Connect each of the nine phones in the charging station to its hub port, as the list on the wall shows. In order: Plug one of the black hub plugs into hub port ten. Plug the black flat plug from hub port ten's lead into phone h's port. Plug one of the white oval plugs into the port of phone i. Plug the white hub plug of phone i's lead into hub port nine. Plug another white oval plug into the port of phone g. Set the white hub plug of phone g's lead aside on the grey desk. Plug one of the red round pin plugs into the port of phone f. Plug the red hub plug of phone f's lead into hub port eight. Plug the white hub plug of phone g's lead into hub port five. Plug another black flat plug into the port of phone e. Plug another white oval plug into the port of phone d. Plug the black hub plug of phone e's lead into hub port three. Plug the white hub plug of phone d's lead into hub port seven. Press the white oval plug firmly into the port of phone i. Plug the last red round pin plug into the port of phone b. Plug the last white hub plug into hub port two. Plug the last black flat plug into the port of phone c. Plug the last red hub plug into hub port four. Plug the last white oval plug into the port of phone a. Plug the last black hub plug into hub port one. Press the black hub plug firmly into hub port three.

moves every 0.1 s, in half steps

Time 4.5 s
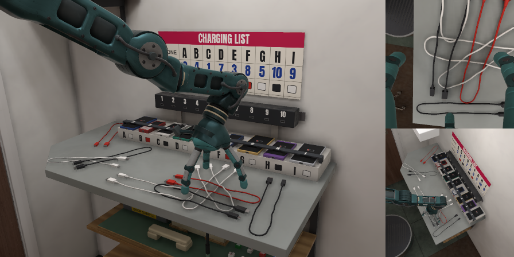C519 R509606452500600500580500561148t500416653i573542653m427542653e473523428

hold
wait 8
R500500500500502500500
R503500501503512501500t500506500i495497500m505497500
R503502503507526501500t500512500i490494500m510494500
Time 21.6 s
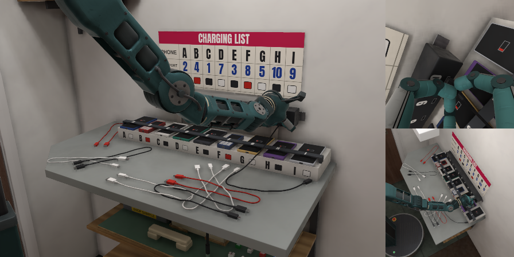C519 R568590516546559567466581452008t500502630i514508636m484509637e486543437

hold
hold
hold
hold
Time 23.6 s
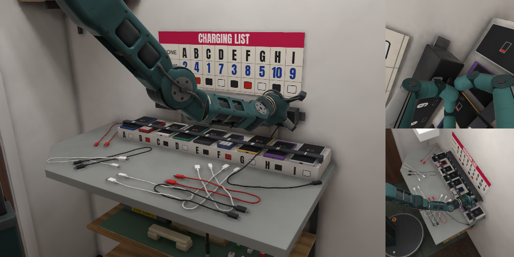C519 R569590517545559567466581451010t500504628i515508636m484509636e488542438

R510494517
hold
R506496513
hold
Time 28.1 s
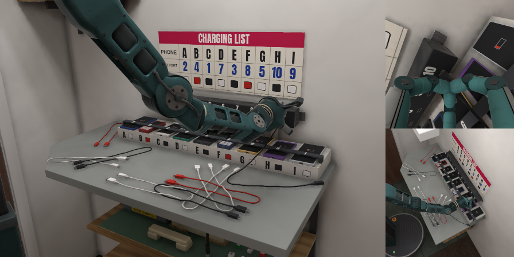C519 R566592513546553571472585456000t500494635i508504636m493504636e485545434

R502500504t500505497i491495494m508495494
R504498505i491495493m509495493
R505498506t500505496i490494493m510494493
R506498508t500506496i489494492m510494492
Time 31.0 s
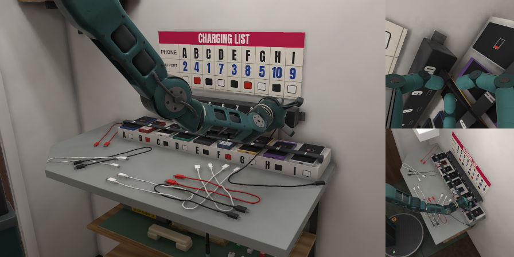C519 R566592512546553571472585456023t500481636i517510637m483510636e484546433

hold
hold
R497492497
R495482494
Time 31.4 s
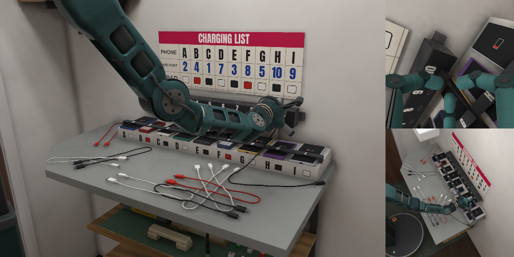C519 R565591512546553571472585456022t500481636i517510637m483510637e483547433

R492472488
R491466485500498500500t500497500i502501500m497501500
R486472484500492500500t500491500i507504500m493504500
R481480482497484499500t500487501i512507501m488507501
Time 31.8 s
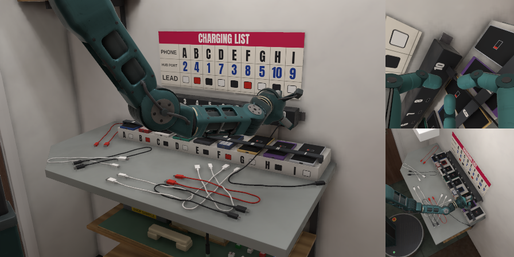C519 R563585509543553573474585454031t500475637i520512637m479512637e478551428

R470484474491470500500t500486507i515509509m485509509
R457486465485458500500t500484515i515508515m485508515
R444500455475452503500t500488514i509505512m491505512
R437512450465452505500i506503508m494503508
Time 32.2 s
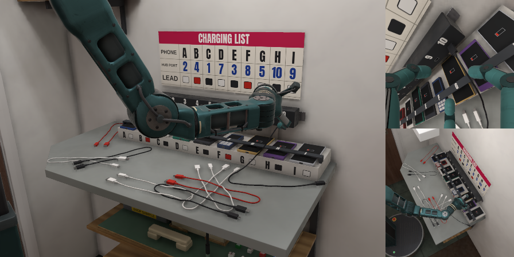C519 R552584501521564574490577436068t500457651i537521650m463521650e478552423

R433526450458452509500m498501503
R433538454455454512500t500499500
R434542458455456512500
R435544460453456513500
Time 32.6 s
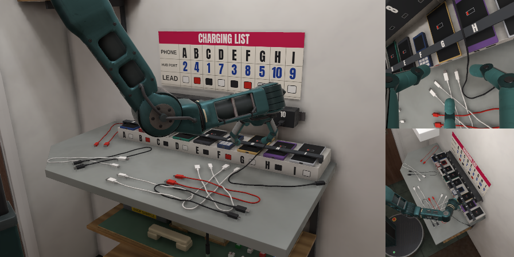C519 R537592490494586551509552415072t500456652i538522653m462522653e480551422

R434548462451456514500
R438550465453458513500
R449550471459464510500
R462548480463470506500
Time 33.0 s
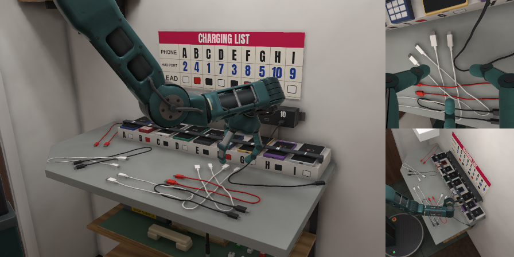C519 R524604481477596516532523408072t500456652i538522653m462522653e483548427

R475544489472478502500
R487540495480486500500
R495542498
R500544500
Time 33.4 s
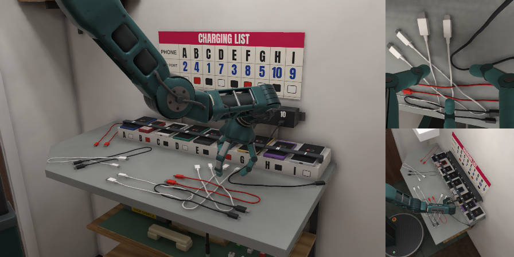C519 R522613480475597503540512409072t500456652i538522653m462522653e486545432

R500538500500500500500
R500526500
R500516500
R499510498
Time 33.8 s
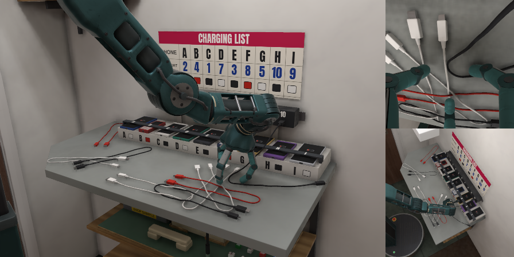C519 R522618480475597502540512409071t500456652i537522652m462522653e488544433

R493508485
R486506469
R481506458i503501501
R481506458
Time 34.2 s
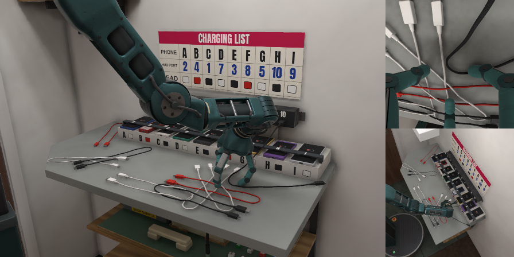C519 R520618474477597503540512409070t500456652i536521652m462522653e484547429

R481506458i504502501
R483506457
R483506457
R481506458i504503501
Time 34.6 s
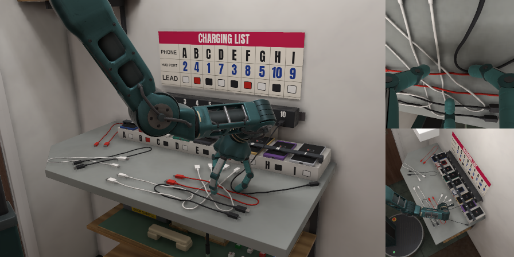C519 R517618466477597503540513409071t500456652i537521652m462522653e478552424

R480506456
R482506460i505503501
R487506473
R491504486
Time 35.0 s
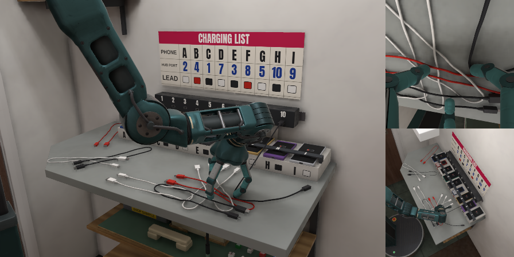C519 R515618460477597503540513409072t500456652i539523652m462522653e474554420

Ri503502502
Ri502501502
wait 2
R497500499i502501501
R499490503
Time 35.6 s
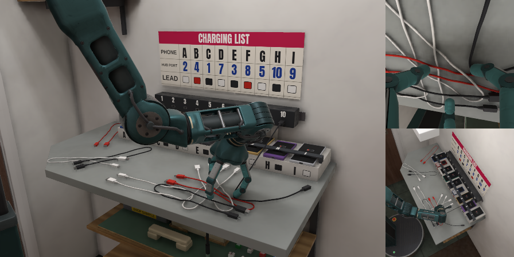C519 R514617460477597503540512409073t500456652i540523653m462522653e474554420

R501474506i501500501
R502456508i499499500
R503446505i498499499
R503446501500498500500t500503496i497498498m502499496
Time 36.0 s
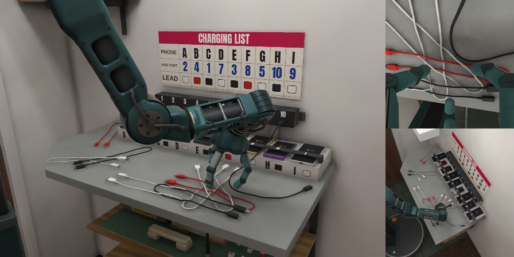C519 R515609461476597503540512409073t500456652i540523653m462522653e474554420

R521464497501492493500t500507491i493496492m507496489
R544484495503486483500t500511487i489494485m510494485
R569492492507478472500t500511488i490494486m510494488
R589490487510470465500t500509492i491495490m509495493
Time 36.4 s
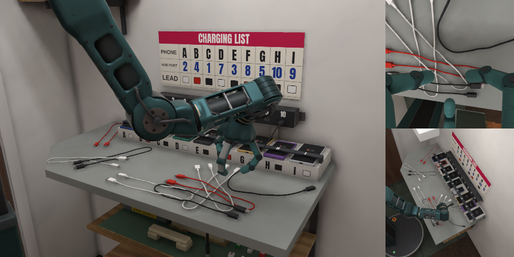C519 R524604460487599504550509414049t500467640i529517640m472516639e478552421

R603486485511466457500i491495496m509495498
R608484485512464455500t500503499i492495499m505497499
R609484483511464453500t500503500i495497500m505497500
R604484483509464454500t500505500i496497500m504498500
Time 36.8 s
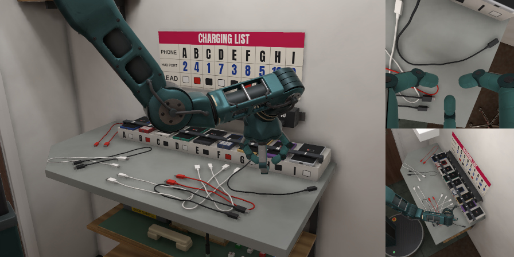C519 R545601458514598512570499428034t500472636i521512637m479512637e487548420

R594484485507468457500t500507500i497498500m504498500
R580486487506474464500t500504500
R560490492504480472500t500504500
R541492494503484479500t500500499i497498498m503498498
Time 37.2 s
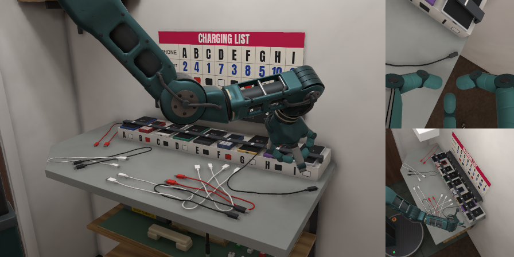C519 R566598455539589524581478446024t500479636i517510637m483510636e493544418

R521496497t500503498i494496497m506497497
R508496498501498497500t500500499i499499500m501500500
Rt500501501i502501501m498501501
hold
